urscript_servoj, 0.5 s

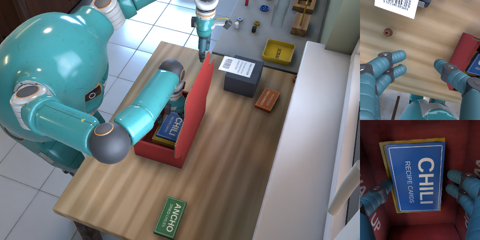R joints 135 53 -86 113 105 -81 90, 438 -36 34, 1 1 -100, 100 -3 1, 78, tips 0 -49 145, 12 47 147, -12 46 147. L joints 130 76 -64 109 -67 106 -11, 464 192 161, 0 0 -100, 20 -98 0, 40, tips 0 29 146, 12 -28 147, -12 -28 147. Torso joints 301. Base. Camera 705 -749 1000, -20 59 -78, 95 33 0
servoj([2.3609, 0.9299, -1.5043, 1.9776, 1.8337, -1.4201, 1.5632]) # right
rq_move(97) # right
set_thumb([0.000, -0.049, 0.145]) # right
set_index([0.012, 0.047, 0.147]) # right
set_middle([-0.012, 0.046, 0.147]) # right
servoj([2.2701, 1.3200, -1.1204, 1.8986, -1.1717, 1.8512, -0.1966]) # left
rq_move(175) # left
set_thumb([0.000, 0.029, 0.146]) # left
set_index([0.012, -0.028, 0.147]) # left
set_middle([-0.012, -0.028, 0.147]) # left
set_torso([0.301])
set_base([0.000, 0.000, 0.0000])

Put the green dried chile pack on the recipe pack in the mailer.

servoj([2.4531, 1.0279, -1.4070, 1.9692, 1.9749, -1.5552, 1.5073]) # right
rq_move(96) # right
set_thumb([0.000, -0.048, 0.145]) # right
set_middle([-0.012, 0.047, 0.147]) # right
servoj([2.2709, 1.3184, -1.1206, 1.8986, -1.1716, 1.8516, -0.1949]) # left
rq_move(174) # left
